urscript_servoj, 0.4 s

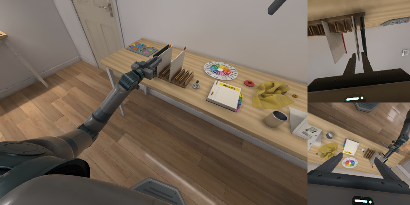R joints 123 41 -75 98 -68 104 -116, 555 -198 435, 27 18 -94, -3 98 18, 128. L joints 25 27 -18 116 11 -40 24, 759 215 145, 96 -27 0, 27 96 -1, 22. Torso joints 589. Base. Head 19 49. Camera 129 25 511, 62 21 -76, 32 -95 0
servoj([2.1422, 0.7216, -1.3092, 1.7058, -1.1844, 1.8155, -2.0173]) # right
rq_move(0) # right
servoj([0.4312, 0.4777, -0.3186, 2.0301, 0.1936, -0.7058, 0.4171]) # left
rq_move(211) # left
set_torso([0.589])
set_base([0.000, 0.000, 0.0000])
set_head([0.3292, 0.8544])

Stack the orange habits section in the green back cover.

servoj([2.1430, 0.7217, -1.3087, 1.7055, -1.1834, 1.8160, -2.0173]) # right
servoj([0.4649, 0.4786, -0.3476, 1.9938, 0.1808, -0.6963, 0.4389]) # left
set_base([0.000, 0.000, 0.0004])
